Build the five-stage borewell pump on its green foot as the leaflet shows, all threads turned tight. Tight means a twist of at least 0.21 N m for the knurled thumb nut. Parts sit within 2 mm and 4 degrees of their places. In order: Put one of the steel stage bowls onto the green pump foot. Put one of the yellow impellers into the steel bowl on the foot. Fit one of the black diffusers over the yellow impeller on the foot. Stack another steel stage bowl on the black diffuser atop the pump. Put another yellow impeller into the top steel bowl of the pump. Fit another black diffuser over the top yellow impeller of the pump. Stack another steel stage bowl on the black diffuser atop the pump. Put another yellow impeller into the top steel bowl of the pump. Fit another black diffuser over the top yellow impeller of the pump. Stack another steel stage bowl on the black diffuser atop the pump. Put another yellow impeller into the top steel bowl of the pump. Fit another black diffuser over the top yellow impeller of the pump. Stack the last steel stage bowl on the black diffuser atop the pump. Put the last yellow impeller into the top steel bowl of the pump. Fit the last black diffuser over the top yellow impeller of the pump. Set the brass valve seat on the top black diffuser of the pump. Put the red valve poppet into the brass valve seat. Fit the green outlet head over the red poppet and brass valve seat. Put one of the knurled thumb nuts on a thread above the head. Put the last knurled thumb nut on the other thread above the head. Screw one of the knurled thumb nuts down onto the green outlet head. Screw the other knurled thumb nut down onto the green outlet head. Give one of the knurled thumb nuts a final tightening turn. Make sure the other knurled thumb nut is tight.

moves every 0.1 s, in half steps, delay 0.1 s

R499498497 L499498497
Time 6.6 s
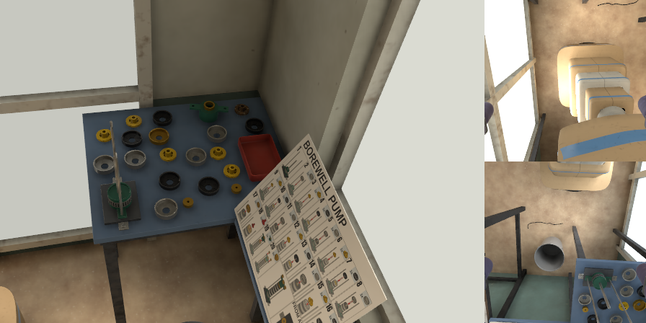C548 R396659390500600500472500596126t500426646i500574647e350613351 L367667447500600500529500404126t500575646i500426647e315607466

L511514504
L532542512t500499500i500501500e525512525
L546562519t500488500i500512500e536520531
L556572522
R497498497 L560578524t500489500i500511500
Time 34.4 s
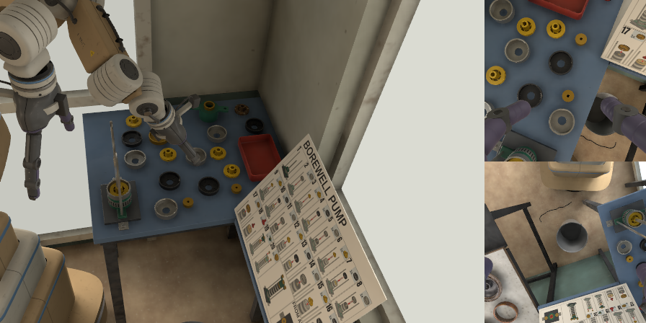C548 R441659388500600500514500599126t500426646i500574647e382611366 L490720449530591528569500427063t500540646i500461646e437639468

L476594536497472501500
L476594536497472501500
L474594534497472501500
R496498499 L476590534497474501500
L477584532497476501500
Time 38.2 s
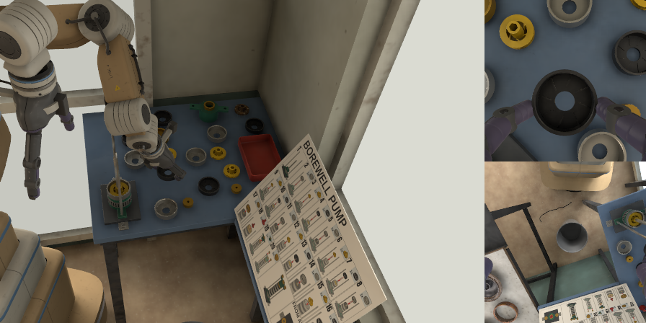C548 R441659388500600500514500599126t500426646i500574647e382611366 L479747460521593531586498449051t500534646i500466646e444650478

L485400474501524503500e460420487
L484398472502524501500e459430497
L483400474500524500500e455434496
L479402474500524500500e447430495
L468404475502524501500e446438499
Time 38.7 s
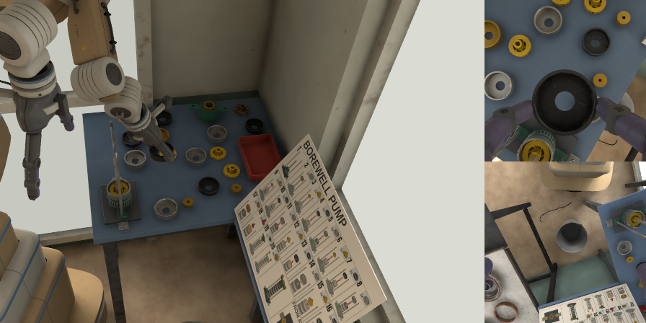C548 R441659388500600500514500599126t500426646i500574647e382611366 L475720453527593526571499430051t500534646i500466646e431629477

L449414475501526503500e449448508
L430428477499526502500e450452517
L413444482500524500500
L406462486499522502500
L407478488501522503500
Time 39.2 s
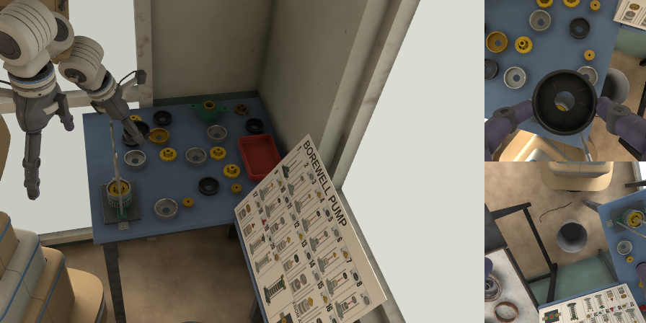C548 R441659388500600500514500599126t500426646i500574647e382611366 L458700447533592519552499415051t500534646i500466646e417616482

L415492489501520503500
L438512490499518502500
L466534495499514502500
L494562500499516502500
L512576502499520502500e547532492
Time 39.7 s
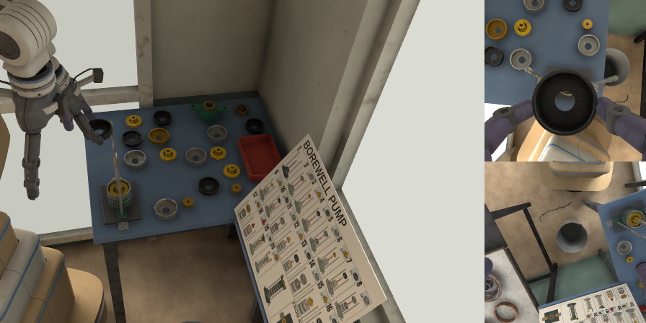C548 R441659388500600500514500599126t500426646i500574647e382611366 L442704445536592514537499407051t500534646i500466646e417616484

L515568505499518502500e542532495
L513548506500512500500
L508524502
L500506500
L496498499500502500500
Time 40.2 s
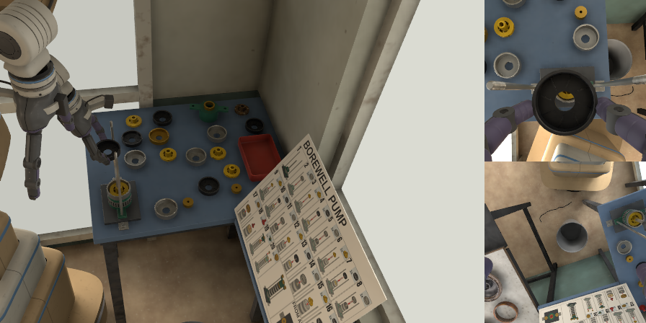C548 R441659388500600500514500599126t500426646i500574647e382611366 L446718446537593510526500403051t500534646i500466646e424621482

L498496499
hold
L500498500
L509500499
L517502499
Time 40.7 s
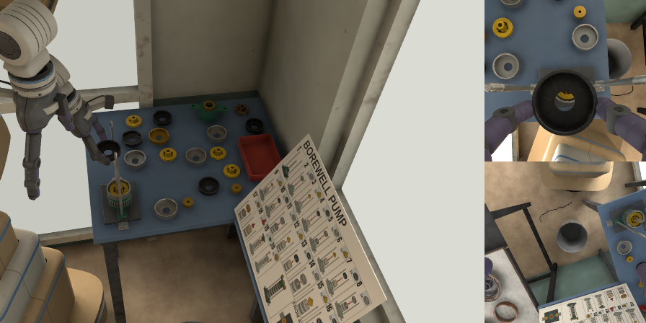C548 R441659388500600500514500599126t500426646i500574647e382611366 L446718446537593509525500403051t500534646i500466646e425622483

L517502499
L511506499
L504534499
L500564500
L498578499
